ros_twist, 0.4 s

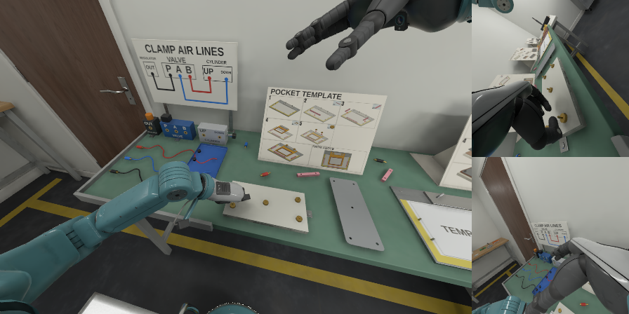R 442 -29 446, -31 77 -55, 93 36 -3, 96, tips 15 -12 123, 21 106 124, 4 106 125. L 423 85 41, 35 -2 -93, -28 95 -12, 7, tips 18 -32 106, 18 -62 108, 7 -44 74. Base. Head 13 43. Camera 159 18 490, 71 16 -69, 22 -98 0

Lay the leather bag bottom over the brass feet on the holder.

right_twist: {linear: {x: 0.000, y: 0.000, z: 0.000}, angular: {x: 0.00, y: 0.00, z: 0.00}}
right_gripper: {position: 0.096}
right_thumb: {thumb_x: 0.000, thumb_y: 0.000, thumb_z: 0.000}
right_index: {index_x: 0.000, index_y: 0.000, index_z: 0.000}
right_middle: {middle_x: 0.000, middle_y: 0.000, middle_z: 0.000}
left_twist: {linear: {x: -0.001, y: 0.000, z: 0.014}, angular: {x: 0.00, y: 0.00, z: 0.00}}
left_gripper: {position: 0.006}
left_thumb: {thumb_x: 0.000, thumb_y: 0.000, thumb_z: 0.000}
left_index: {index_x: 0.000, index_y: 0.000, index_z: 0.000}
left_middle: {middle_x: 0.000, middle_y: 0.000, middle_z: 0.000}
cmd_vel: {linear: {x: 0.000, y: 0.000}, angular: {z: 0.000}}
head: {pan: 0.00, tilt: 0.00}
